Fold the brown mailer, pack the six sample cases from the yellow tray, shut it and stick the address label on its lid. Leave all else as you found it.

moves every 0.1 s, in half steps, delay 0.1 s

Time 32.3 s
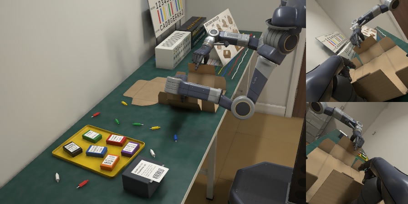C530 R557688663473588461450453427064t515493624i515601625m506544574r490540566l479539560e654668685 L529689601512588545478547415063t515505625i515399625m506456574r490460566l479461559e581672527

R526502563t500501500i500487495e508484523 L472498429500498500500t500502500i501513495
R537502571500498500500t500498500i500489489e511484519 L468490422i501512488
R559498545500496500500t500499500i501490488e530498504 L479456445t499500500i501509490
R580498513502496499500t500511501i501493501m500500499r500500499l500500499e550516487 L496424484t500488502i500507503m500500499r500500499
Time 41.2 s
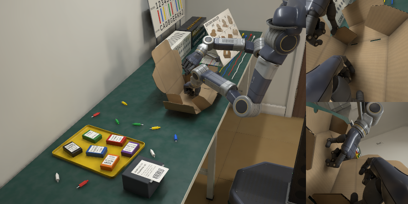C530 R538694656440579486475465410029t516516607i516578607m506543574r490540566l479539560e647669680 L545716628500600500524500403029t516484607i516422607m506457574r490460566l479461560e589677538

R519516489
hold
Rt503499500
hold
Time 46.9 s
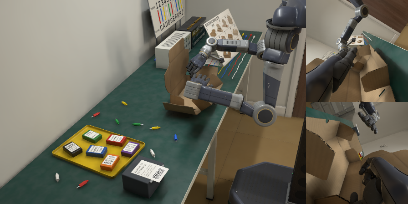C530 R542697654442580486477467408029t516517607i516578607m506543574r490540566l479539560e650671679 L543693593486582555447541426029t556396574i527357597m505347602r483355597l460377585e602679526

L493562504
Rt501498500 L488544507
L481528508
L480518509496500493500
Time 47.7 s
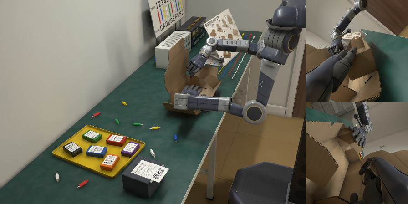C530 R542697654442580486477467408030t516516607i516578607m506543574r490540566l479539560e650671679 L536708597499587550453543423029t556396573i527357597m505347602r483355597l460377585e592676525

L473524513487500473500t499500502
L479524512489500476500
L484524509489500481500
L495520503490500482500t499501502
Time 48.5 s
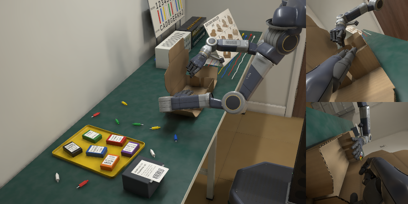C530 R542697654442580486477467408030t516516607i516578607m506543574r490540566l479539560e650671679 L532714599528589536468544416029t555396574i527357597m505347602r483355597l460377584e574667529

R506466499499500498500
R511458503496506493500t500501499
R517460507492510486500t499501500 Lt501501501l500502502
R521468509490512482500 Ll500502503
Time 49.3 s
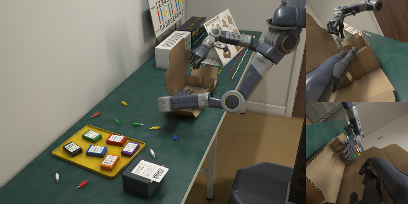C530 R549685656454587485462465415029t516516607i516578607m506543574r490540566l479539560e652669682 L532714599530589535468544416030t557397574i527357597m505347602r483355597l460375583e573667530

Ll499502502
Lt499501501l499503503
Lt499501502
R500500500i500500501 L506512499l499503503
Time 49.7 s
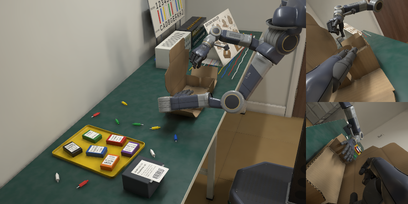C530 R549685656456588484460465415029t516516607i516578607m506543574r490540566l479539560e652669682 L532714598530589535468544416030t556396574i527357597m505347602r483355597l460377585e573667530

Rt500498504i500503506m500500504 Ll499503503
Rt503491512i501512514m499505522
Rt500482516i504521516m499528544 Lt499501502l499502502
Rt498476512i505522510m500552544 Ll500501502
Rt499482504i505511503m501555526
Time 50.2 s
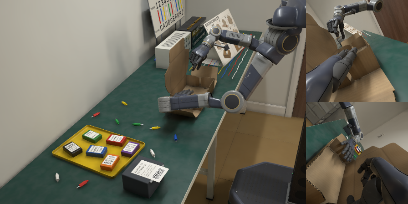C530 R549685656456588484460465415048t518507619i517592622m505549599r490540566l479539560e652669682 L532714598530589535468544416030t555396574i527357597m505347602r483355597l460379586e573667530

Rt499490500i504504500m501537507 Lt500501502
Rt499496499i503502500m501516500 Lt501501501
Ll499502502
Lt500500501
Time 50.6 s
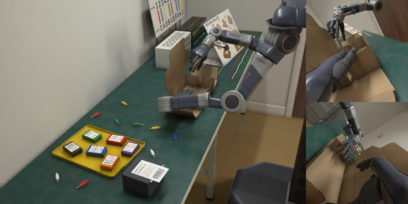C530 R549685656456588484460465415096t515488623i524605624m506605626r490540566l479539560e652669682 L532714599530589535468544416030t555397575i527357597m505347602r483355597l460377585e573667530

Lt501501501
Lt500501501
Lt500501501
hold
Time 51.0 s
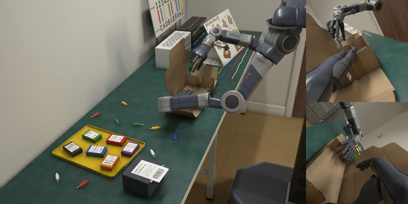C530 R549685656456588484460465415096t515488623i524604625m506606625r490540566l479539560e652669682 L532714598530589535468544416030t556396574i527357597m505347602r483355597l460377585e573667530

Lt503502502
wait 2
Lt500501502
Lt499500502
Lt498500502
hold
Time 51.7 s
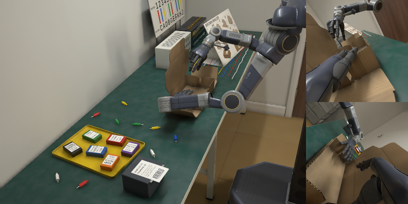C530 R549685656456588484460465415096t515488623i524604625m506606625r490540566l479539560e652669682 L532714598530589535468544416030t558397574i527357597m505347602r483355597l460377585e573667530

Lt499501501
hold
Lt499500501
Lt499500502
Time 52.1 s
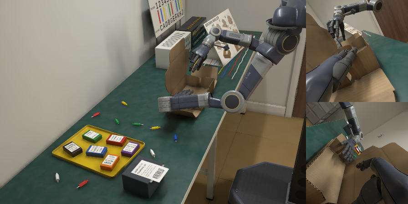C530 R549685656456588484460465415096t515488623i524604625m506606625r490540566l479539560e652669682 L532714598530589535468544416030t556396574i527357597m505347602r483355597l460377585e573667530

hold
hold
Lt500501501
hold
Lt500501501
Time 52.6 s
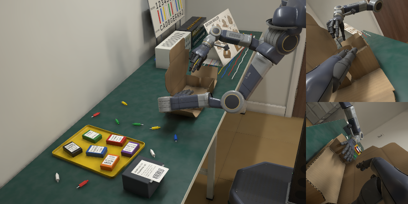C530 R549685656456588484460465415096t515488623i524604625m506606625r490540566l479539560e652669682 L532714598530589535468544416029t555396575i527357597m505347602r483355597l460377585e573667530

hold
Lt499500502
hold
hold
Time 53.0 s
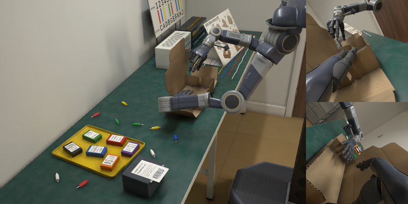C530 R549685656456588484460465415096t515488623i524604625m506606625r490540566l479539560e652669682 L532714598530589535468544416029t555396575i527357597m505347602r483355597l460377585e573667530

R511500512498502496500t500514502i500492501m500492500 Lt500501501
R521500525499502494500t500518502i500488501m500488500
R527498537497504490500m500488500e517492514
R535498547496504489500t500511500i500496498m500488500e519490517 Lt500500501
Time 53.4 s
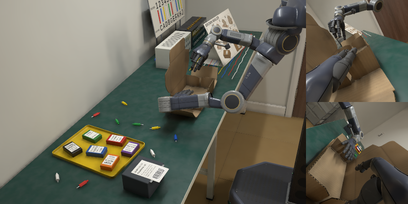C530 R552685660458589484458465416078t515502625i524593627m506596625r490540566l479539560e654669683 L532714598530589535468544416029t555396574i527357597m505347602r483355597l460377585e573667530

R543500558497504486500t500511500i500494499m500488500e522492515 Lt499500501
R550500566496506484500t500511500i500491500m500488500e523490517 Lt499500501
R553500571497508481500t500504500i500489500m500489500 Lt500501501
R555500575497506481500t500502500i500489500m500495500
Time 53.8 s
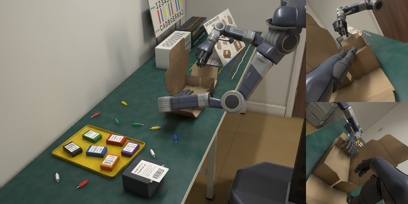C530 R563685673467593482451467419053t515515625i524585626m506582625r490540566l479539560e659667686 L532714598530589535468544416029t555396574i527357597m505347602r483355597l460377585e573667530

R556500574497506481500t500502500i500496500m500496500
R556506572497506481500i500496500 Lt499500502
R547522565496506484500t500503499i500497499m500497499e517484518 Lt501501501
R537542551495504487500t501511498i500492499m500493498r500500498l500500498e515490510 Lt499501502
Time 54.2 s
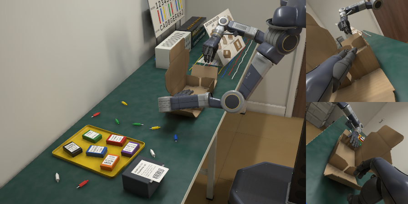C530 R575686689479596481443472423045t515516625i524577626m506576625r490540566l479539560e664664690 L532714599530589535468544416029t555396574i527357597m505347602r483355597l460377585e573667530

R523554529498502492500t500501500i500500499m500501500r499500500l501500500 Lt500501501
R508558511i500502501m500502501r500500501l500500501 Lt499501502
R502550504t499495501i500504501r500500501l500500501 Lt501501501
R499538498
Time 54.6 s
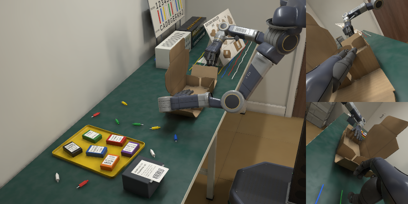C530 R580698695483596479440473424041t515519624i524576625m506576625r490540566l479539560e666664690 L532714599530589535468544416030t555396574i527357597m505347602r483355597l460377585e573667530

R491520480498496501500
R483504464496494505500
R479492457492492507500 Lt500501501
R478486455490490508500
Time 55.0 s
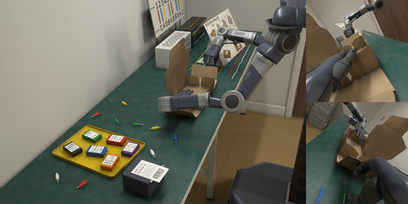C530 R577701690482595476443470423043t515518625i524576626m506576625r490540566l479539560e664666688 L532714599530589535468544416030t555396574i527357597m505347602r483355597l460377585e573667530

R478480455489490506500e487500501 Lt499501501
R479476457491492505500e486498503 Ll500501502
R478472455492492507500e484498500 Lt500501502
R475472450489490508500m500501500 Lt501501502l500502502
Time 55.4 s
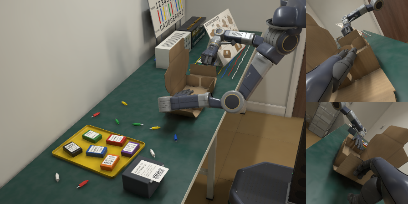C530 R572697680480592468450462422043t515518625i524576626m506575625r490540566l479539560e661667687 L532714599530589535468544416030t554397574i527357597m505347602r483355597l460376584e573667530

R475474445486490508500 Lt497499502l499502502
R473476442486492508500 Lt500500501l499502503
R471480438488494507500 Lt497500501
R471490438491494505500 Lt496499501l499502502
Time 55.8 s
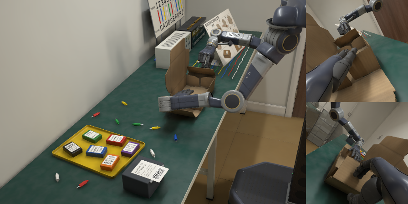C530 R566691668477588458458452423042t515518625i523574626m506576625r490540566l479539560e656667686 L532714599529589535468544416030t555396575i527357597m505347602r483355597l460376585e573666530

R474504439495496503500i500503500 Lt495499501l499502501
R475516445500496500500e483504493 Lt498500501l499501500
R481528453514498492500e485496501 Lt497500501l499502501
R486540467523500488500t500493501e486494503 Lt500501501
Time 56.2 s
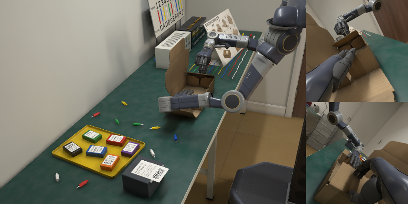C530 R560690656477587456461450422034t515528623i523577626m506576625r490540566l479539560e652668684 L532714598530589535468544416028t551395574i527357597m505347602r483355597l460377584e573667530

R494534481518500490500t500485503i500499500 Ll500501501
R497534486507498496500t499483503 Lt500501501
Rt499480504 Lt500500501
Rt499477504 Ll500500501
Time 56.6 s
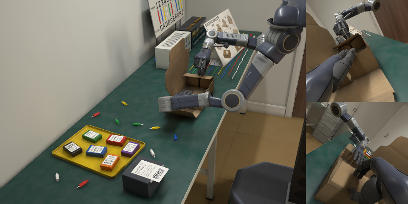C530 R559691655481592466459461418032t516529621i523576626m506576625r490540566l479539560e650666685 L533714599530589535469544416028t551395574i527357597m505347602r483355597l460378584e572666530

R499530489501498497500t499475504
R497520486508498493500t499474503 Lt500501501
R494508485519498489500t499472502 Lt499501501l500503503
R495502491526500486500t500474501 Lt498500501l500503504
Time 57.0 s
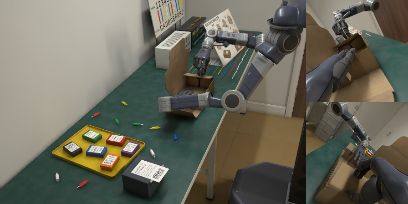C530 R559690653485594470458467416038t515523624i523576626m506576625r490540566l479539560e649665686 L532714598530589535468544416028t551395574i527357597m505347602r483355597l460376583e572666530

R499500498526500486500t500478500 Lt500501501l500503504
R503500501517500493500t500495500i500499500m500499500 Ll500503504
R504498503506500499500t501525499i500492499m500493498r500500498l500500498
Rt503543494i499485497m500486496r500500497l501500497
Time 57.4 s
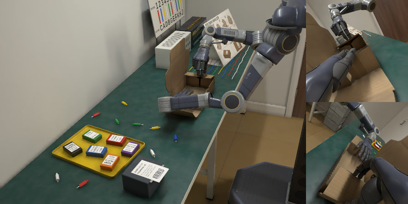C530 R559690653492599486456484412059t515501625i523575625m506576625r490540566l479539560e645661690 L532714598530589535468544416029t552395574i527357597m505347602r483355597l461377585e573667530

Rt503547488i499482496m499483494r500500497 Lt501500501
R500500500t499495500i501509501m500507502r500500502l500500502
Ri501517503r500500502l500500502 Lt500500501l499502502
Ri501521503 Lt497500501
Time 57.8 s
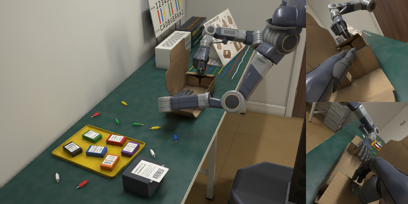C530 R559690653492599486456484412029t515528623i524573625m506572625r490540565l479539559e645661690 L532714598530589535468544416029t554395574i527357597m505347602r483355597l461378586e573666530

R500502500504500498500t499486502i500506501m500506501r500500501 Lt498500501
R501504502511500494500t500486501i500504500m500507500 Lt498500501
R503506501512500493500t500487500
R504506503509500495500t500490499 Lt497500501l499501501
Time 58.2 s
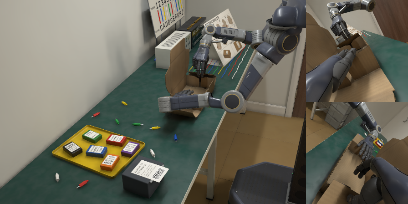C530 R559690653495599491456490411053t515512625i524581626m506580625r490540566l479539559e644660690 L532714598530589535468544416028t552395574i527357597m505347602r483355597l461378586e573666530

R503510505496500502500
R504514507481500511500t501499500 Ll498501501
R504518507469500515500t501501500 Lt498500501
R502522504466500517500t501503501
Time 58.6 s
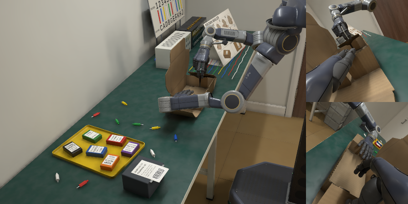C530 R559692654490598481456478413062t514505624i524582626m506582625r490540566l479539559e647663688 L532714598530589535468544416028t551395574i527357597m505347602r483355597l460377585e573666530

R500518500474500514500t501504501e520522482
R501512497488500507500t501506501 Lt498500501
R500514496t500509500 Ll500502502
Rt500509500
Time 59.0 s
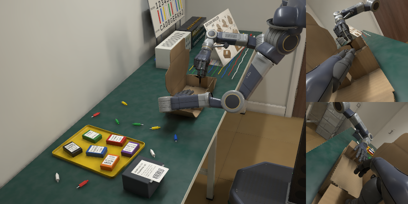C530 R559693655484594471458467416062t515504624i524582626m506582625r490540566l479539559e650666686 L532714599530589535468544416028t549395574i527357597m505347602r483355597l459377585e573667530

Rt500510500
Rt500511500 Ll500502503
Rt500512500
Rt500512500 Ll500502502
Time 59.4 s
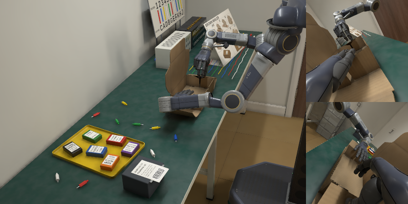C530 R560693655485595471458468415059t515507624i524582626m506582625r490540566l479539559e650665687 L532714599530589535468544416028t549395574i527357597m505347602r483355597l460377585e573667530

Rt500511500
Rt500510500
Ll500502502
R503502496 Ll500502503
R508486507492500502500
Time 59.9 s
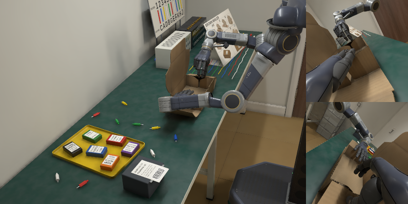C530 R560693655485595471458468415056t516511624i524582626m506582625r490540566l479539559e649665687 L532714599530589535468544416028t549394574i527357597m505347602r483355597l460378586e573667530

R513462520491502505500t500507500 Ll499501502
R519442535491506505500t500502501 Ll499501502
R527440549491510505500t500499501 Ll498501502
R535450563491514505500t500496501 Ll499504504
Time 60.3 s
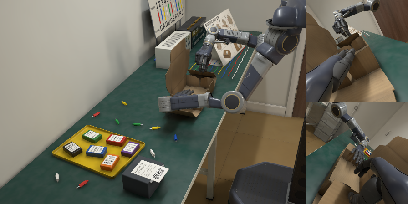C530 R562686659482593467457463418047t515520624i524582626m506582625r490540566l479539559e652665687 L532714599529589535468544416028t549395575i527357597m505347602r483355597l461376584e573667530

R539472575493516504500t500493500e541500507 Ll499504505
R541492580495516503500e542500502 Ll499503503
R536520565495514503500e534508491 Lt499500500l499502502
R525548541495512503500e525516479 Ll499502503
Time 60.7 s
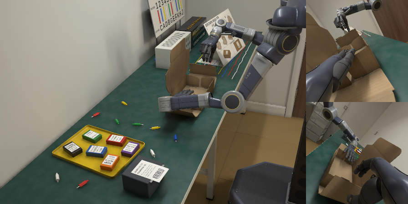C530 R571679677474590465448456427054t515513625i524582626m506582625r490540566l479539559e663666687 L532714599529589535467544416028t549395575i527357597m505347602r483355597l460377585e573666530

R512556521495508503500t500499500
R505546509496504502500
R503528501
R502510499 Ll499501501
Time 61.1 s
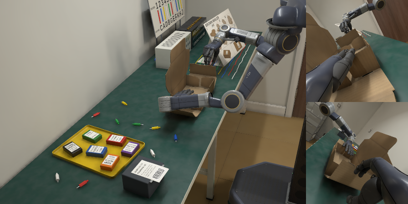C530 R574689682470588463445453431055t515512625i524582626m506582625r490540566l479539559e665669684 L532714599529589535468544416028t549394574i527357597m505347602r483355597l460376584e573666530

hold
hold
R494508489496500502500 Ll499502502
R486514478494500506500 Ll499503502
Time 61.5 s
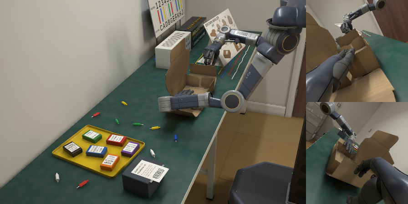C530 R574690682470588463445452431055t515512625i524582626m506582625r490540566l479539559e665669683 L532714599530589535468544416028t549394574i527357597m505347602r483355597l460376584e573666530

R484518470492498507500 Lt499500502l500503503
R484520467490496508500 Ll500503503
R484520466485494510500 Lt500501502l500504503
R482518462482492512500 Lt501501501
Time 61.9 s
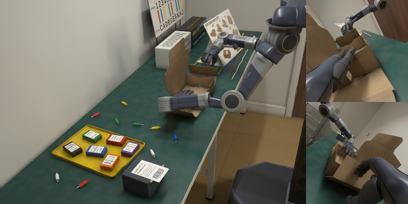C530 R570695675466583456450445434055t515512625i524582626m506582625r490540566l479539559e663672680 L532714599530589535468544416027t550394574i527357597m505347602r483355597l460378585e573666530

R480514459483488511500i500500499 Lt502502501
R477510458487486509500 Lt503502501l500501501
R478504460489486508500 Ll500500501
R479498461492488507500e474492510 Lt501501502l500500502
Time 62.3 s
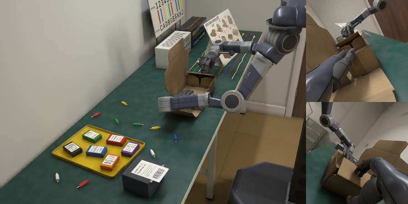C530 R565697666464574443461433437055t515512625i524582625m506582625r490540566l479539559e658672678 L532714599530589535469544416028t551395574i527357597m505347602r483355597l460380586e573666530

R481492460498490501500 Ll500500502
R482488462504490498500 Lt499501502
R483488464511492494500
R484492467518496490500 Lt500501501
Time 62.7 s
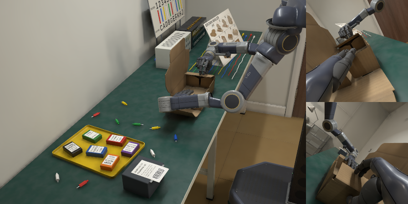C530 R561695658469574440466433434056t515511625i524582625m506582625r490540566l479539559e653671680 L532714599530589535468544416028t551395574i527357597m505347602r483355597l461377585e573666530

R487498473524498489500i500499501m500499500 Lt500501501l499502502
R490500478526500490500t500507499i500497500m500497499r500501499
R495500487517500493500t500508499i500496500m500496499r500500498l500500498
Rr500500497 Lt501501501
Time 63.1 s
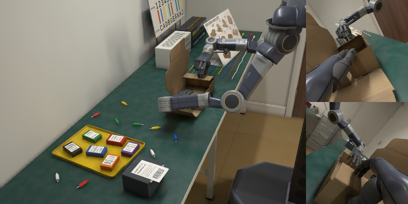C530 R559695653476585453462448423056t515510625i524580625m506581625r490540566l479539559e651669682 L532714599530589535468544416028t550395574i527357597m505347602r483355597l461378586e573666530

Rm500498500r500500497l500500498 Lt503501501l499501501
Rl501501498 Lt502501501
R500500496500500500500r500501498 Lt502501501
R496504493507500496500 Lt500501501
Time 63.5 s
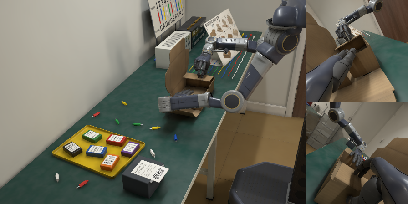C530 R559695653477586454462449423053t516511624i524578625m506580625r490540563l479540556e651669682 L532714599530589535468544416028t551395574i527357597m505347602r483355597l460377585e573666530

R493506492514500492500
R496506493517500493500r500500501l500500501
R498508496513500495500 Lt502501502
R500508500507500496500 Lt503501501
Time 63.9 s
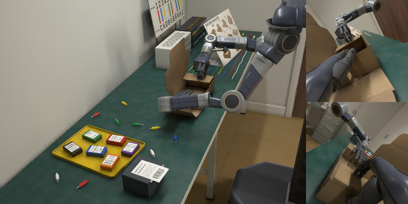C530 R558696653481591464460459418052t516511624i524578625m506579625r490541562l479540556e650668684 L532714599530589535468544416028t550395574i527357597m505347602r483355597l460377585e573666530

R501508502506500499500 Lt501501502l498501502
R504512503507500508500t499505500e512504500 Lt499501501
R504518503507500517500t499507500i500497500m500495500
R505520504507500521500i500496500
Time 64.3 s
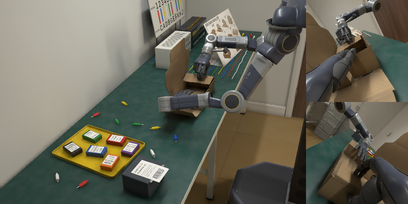C530 R558698654479593469461462416049t516515624i524579625m506579625r490541563l479540557e651668684 L532714599530589535468544416028t551395574i527357597m505347602r483355597l460376583e573667530

R503518505507500521500i500495500m500495500 Lt502501501l500504505
R503516505504498523500t500505500i499494500m500496500
R503514505502498524500t500505500 Lt503501501l500505505
R503512505502498524500t500505499i499494499 Lt501501501l500505505
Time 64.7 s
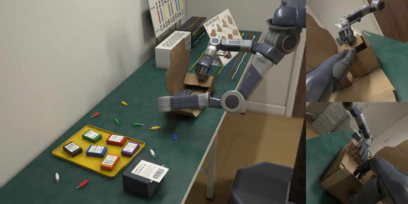C530 R559701655463589472468460414041t516519624i524576625m506573625r490541563l479540557e656672680 L532714599530589536468544416029t552396574i527357597m505347602r483355597l460377585e573667530

R503510505502498524500t500505499i500494499m500498499 Ll500503503
R501510506498498517500t500505499i500494499 Lt499501502l499500500
R501510506493498508500m500498500 Lt500501502l499499499
R500510504493498504500i499495499
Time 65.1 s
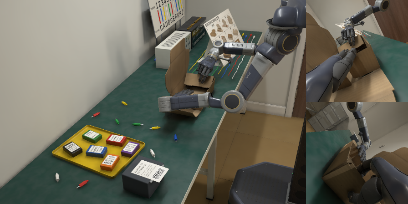C530 R559703656452583471475455414035t516522624i524573625m506571624r490541563l479540557e660675675 L532714599530589535468544416029t552395574i527357597m505347602r483355597l460378586e573667530

R500510504496498502500i499494499m500499500 Ll499500500
R500514504498498501500t500504500m500498500 Lt500501502
R499516503t501505500i499493500m500497500r500500499
R501518502502500499500t501506499i499492499m500497499l500500499 Lt499501502
